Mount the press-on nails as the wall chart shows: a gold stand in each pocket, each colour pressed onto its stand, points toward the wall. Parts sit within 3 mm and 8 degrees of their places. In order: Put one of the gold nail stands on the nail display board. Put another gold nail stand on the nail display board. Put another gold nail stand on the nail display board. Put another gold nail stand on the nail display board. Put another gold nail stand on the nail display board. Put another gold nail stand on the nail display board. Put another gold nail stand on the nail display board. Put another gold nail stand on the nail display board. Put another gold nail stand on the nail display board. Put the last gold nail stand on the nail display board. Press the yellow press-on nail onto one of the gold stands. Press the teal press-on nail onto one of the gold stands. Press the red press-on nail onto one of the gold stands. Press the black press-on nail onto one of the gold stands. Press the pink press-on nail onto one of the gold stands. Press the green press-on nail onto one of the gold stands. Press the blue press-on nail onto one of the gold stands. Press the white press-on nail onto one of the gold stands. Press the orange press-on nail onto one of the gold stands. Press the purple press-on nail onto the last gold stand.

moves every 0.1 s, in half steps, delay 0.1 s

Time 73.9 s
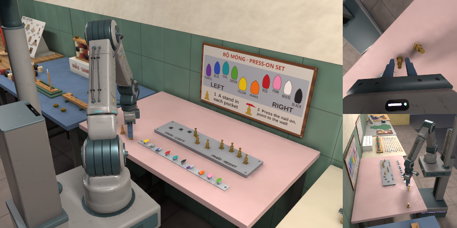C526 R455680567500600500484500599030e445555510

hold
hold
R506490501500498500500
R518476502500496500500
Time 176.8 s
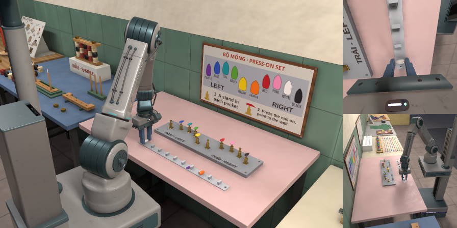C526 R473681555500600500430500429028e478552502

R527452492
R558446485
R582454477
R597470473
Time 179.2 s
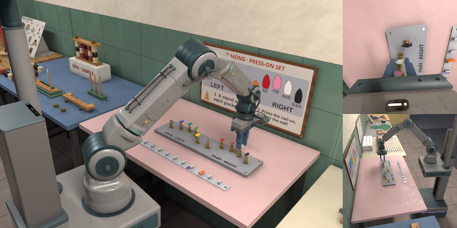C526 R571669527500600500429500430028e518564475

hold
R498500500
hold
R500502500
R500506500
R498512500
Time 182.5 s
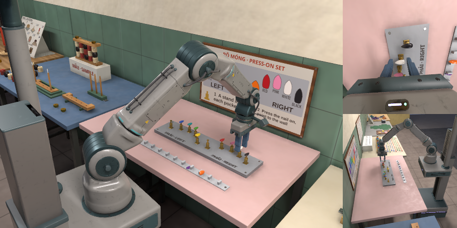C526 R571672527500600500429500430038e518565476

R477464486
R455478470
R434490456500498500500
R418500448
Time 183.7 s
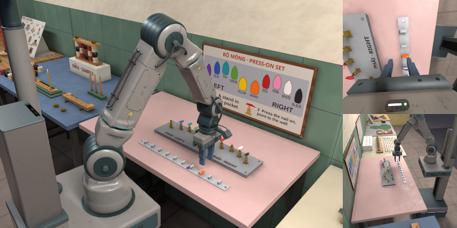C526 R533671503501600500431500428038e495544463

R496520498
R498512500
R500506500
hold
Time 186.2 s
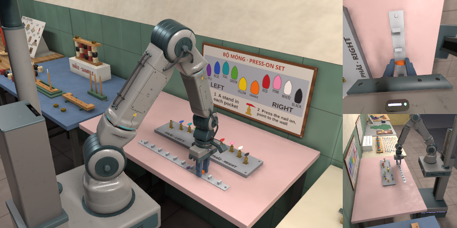C526 R530683500500600500431500428028e501548468

R500502500500500500496
R500500500500500500508
hold
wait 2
R500494502
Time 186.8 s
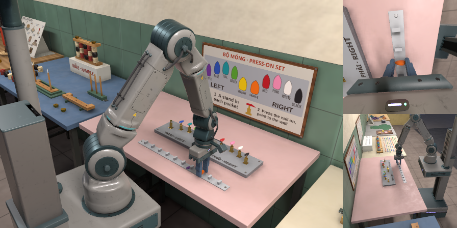C526 R530683500500600500431500428028e501548468

R500490504
R500490504
R498492504
R498494504
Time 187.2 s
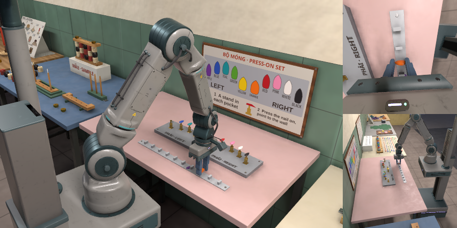C526 R530681501500600500431500428028e500547467

R496496502
R498500502
R496504504
R498506504
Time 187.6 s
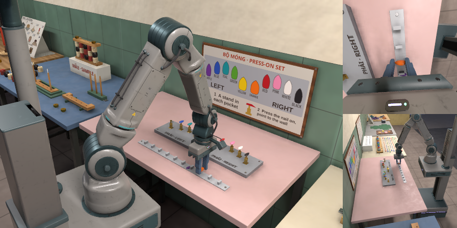C526 R529681501500600500431500428028e499547467

R498508502
R500508500502500500508
R500508500
hold
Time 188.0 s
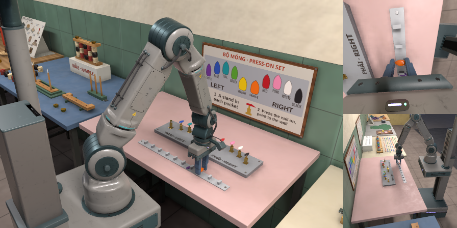C526 R529682502501600500431501428029e500547468

R500506500
hold
hold
hold
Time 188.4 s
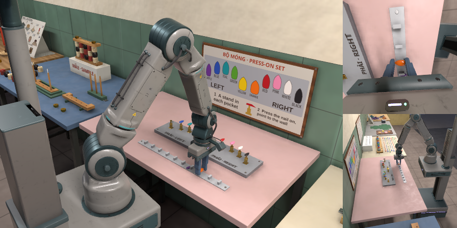C526 R529682502500600500431501428028e500547468

R500502500500500500510
hold
hold
hold
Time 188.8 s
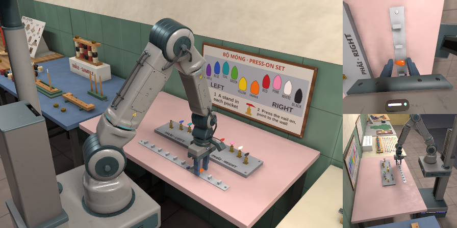C526 R529682502500600500431501428038e500548468

R500500500500504500500
R500496500500512500500
R500494502500516500500
R500494502500516500500
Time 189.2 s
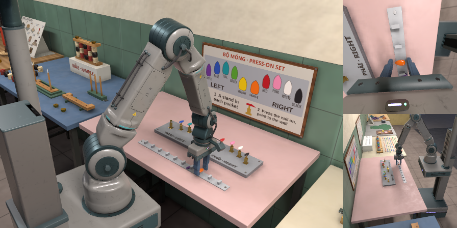C526 R529682502500600500427501432038e500547468

R500496500500512500500
hold
hold
hold
R500500500500500500462
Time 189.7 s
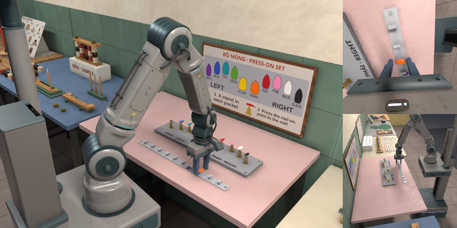C526 R529681502500600500422501437038e499547468

hold
hold
hold
R502496502
R501480506
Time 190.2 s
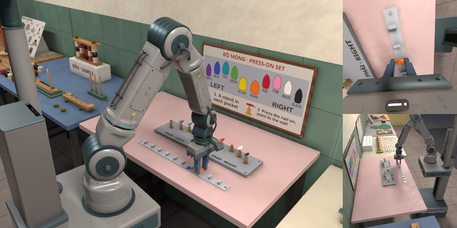C526 R529681502500600500422501437028e499547468

R505464516500498500500
R510454543500496500500
R518454572500494502500
R522462588500492502500
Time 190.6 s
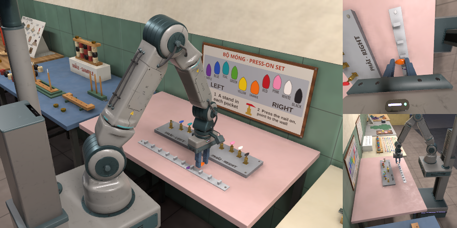C526 R530675506501600500423501436028e496545467

R526472593500492500500
R526480595500492500500
R523484597500490500500
R522492586500492498500
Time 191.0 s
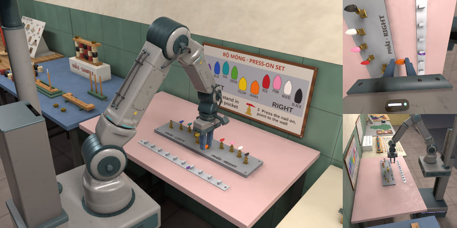C526 R535668526500600500427500432028e499549474

R520500572500494498500
R514508547502496500500
R508514527502498500500
R501514510
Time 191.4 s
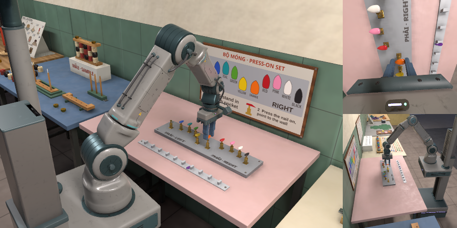C526 R539667541500600500431500428028e503555482

R500510502
hold
hold
R500500500
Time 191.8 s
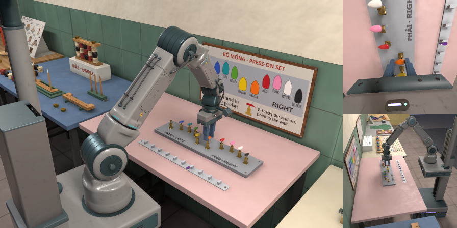C526 R540670543500600500431500428028e504556484

hold
hold
R500504500
R500510500500502500500
R500516500
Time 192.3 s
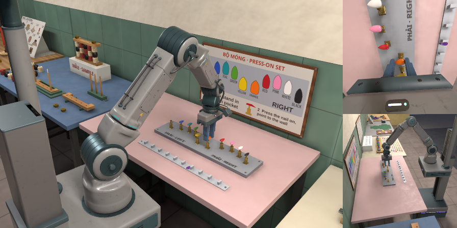C526 R540670543500600500431500428028e505556484

R500520498
R500516498
R500516500
hold
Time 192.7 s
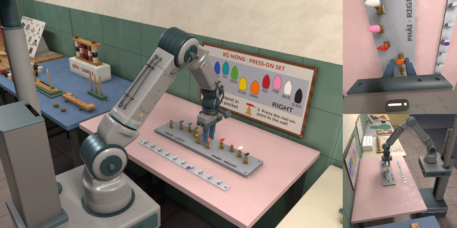C526 R540672543500600501430501428028e505557485

hold
R500504498
R500494498
R500492500
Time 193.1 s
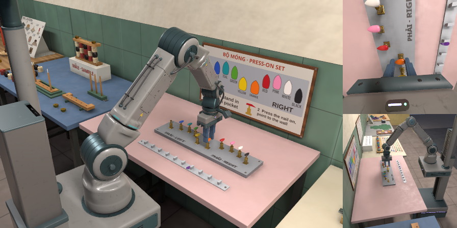C526 R540672543500600500430500428028e505557485

hold
hold
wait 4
R500504500
R500508500
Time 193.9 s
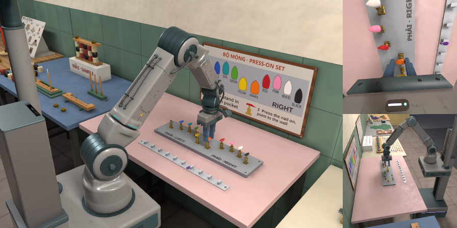C526 R540671543500600500430500428028e505557484

R500508500
hold
hold
R500502498500500500510
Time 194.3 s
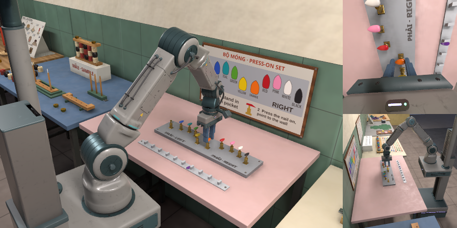C526 R540672543500600500430500428028e505557485

R500502498500500500509
hold
hold
R500488500
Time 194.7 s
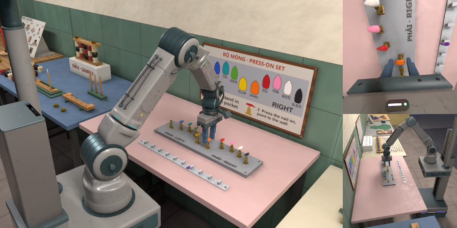C526 R540672542500600500430500428037e505557485

R500468500
R491460487
R477470466500504500500
R461486440500508500500
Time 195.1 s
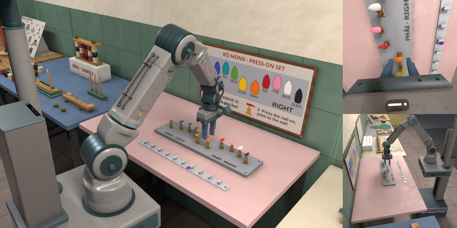C526 R539667542500600500430500428037e503554482

R449500423500510500500
R444510415500510500500
R442518412500510502500
R447526419498510502500
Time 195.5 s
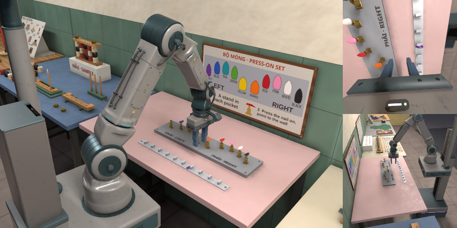C526 R527667524501600501425501434037e494546474

R454534432498508500500
R468538451500506500500
R482534472
R495526489
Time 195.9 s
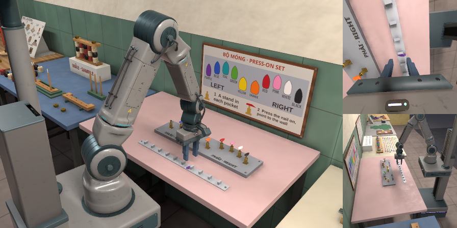C526 R519674511500600501421501438037e490543470

R498516500
R498508500
hold
R500502500
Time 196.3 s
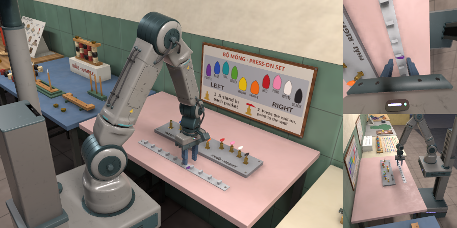C526 R518677511500600500421500438037e492544472

hold
hold
R498514498
R496526498
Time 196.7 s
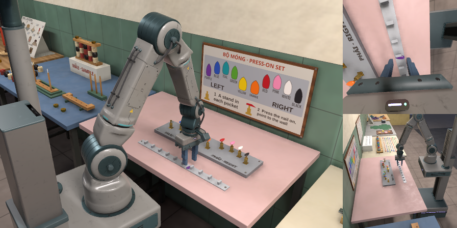C526 R518677511500600500421500438037e492544472

R496530498
R498522498
R500514500
R500508500
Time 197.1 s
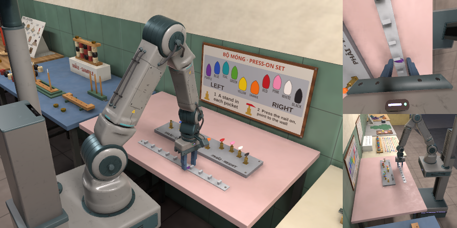C526 R517683510500600500421500438037e495547475

R500504500
hold
hold
R502500502500502500496
R504500502
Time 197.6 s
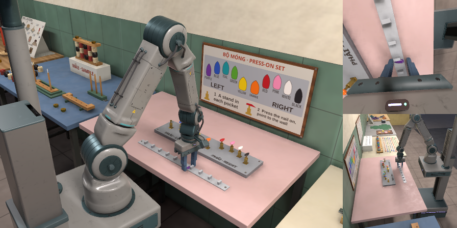C526 R518684510500600500421500438037e496547476

R504500502
hold
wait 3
R502500500500500500467
hold
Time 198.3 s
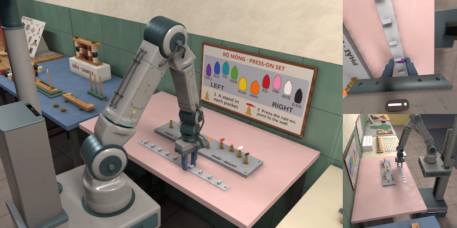C526 R518684510500600500421500439033e496547476

hold
hold
R498488502
R498466504
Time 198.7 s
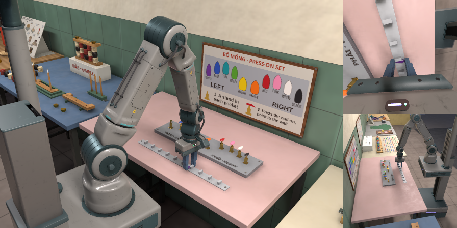C526 R518684511500600500421500439028e496547476

R494444520500498500500
R490432543500496500500
R484436569500496500500
R478454590500494500500
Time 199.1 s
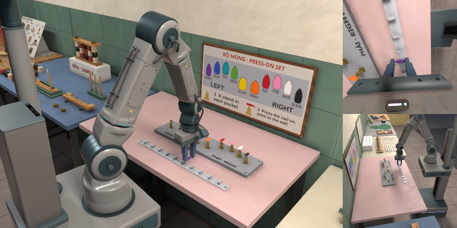C526 R517673515500600500422500438028e490543472

R475474600500492500500
R476488604500492500500
R476494604500494500500
R474496606500494500500
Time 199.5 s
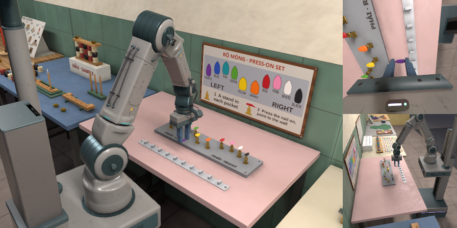C526 R512666536500600500425500434028e488545479

R474496606502494500500
R474496604502492500500
R476496604500492500500
R476498604500494500500
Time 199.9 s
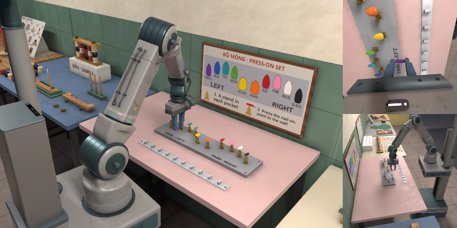C526 R507665558500600500428500430028e490552492

R477502600502494500500
R478506590502494500500
R484512569
R490518543500496500500
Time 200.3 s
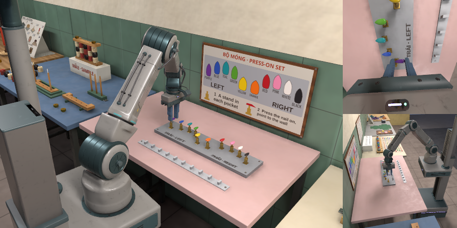C526 R502665580500600500432500427028e490562506

R496518520
R499514508
R500508502502500500500
hold
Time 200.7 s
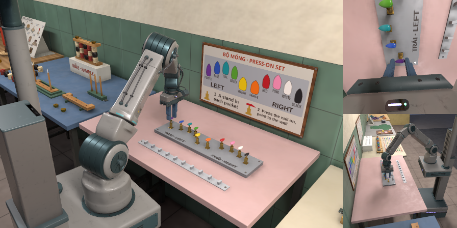C526 R501669586500600499433500426028e490567511

R500500498
hold
hold
R500504498500502500500
R500508498500504500500
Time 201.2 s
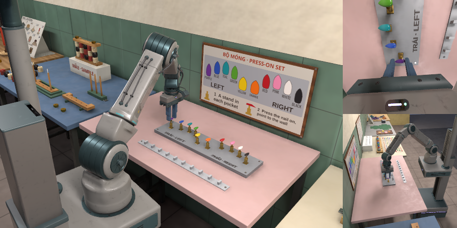C526 R501669586500600500433500426028e491567511

R500516498
R500520500
R500518500
R502518498
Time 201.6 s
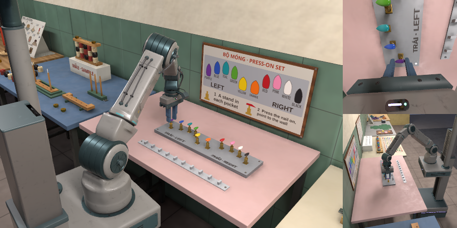C526 R501671586500600501432500427028e491567511

hold
hold
R500506498
R500494498
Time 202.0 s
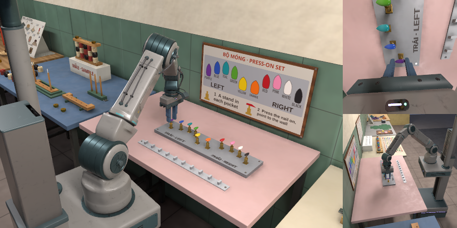C526 R501671586500600501432500427028e491567512

R500492500
R500492500
hold
hold
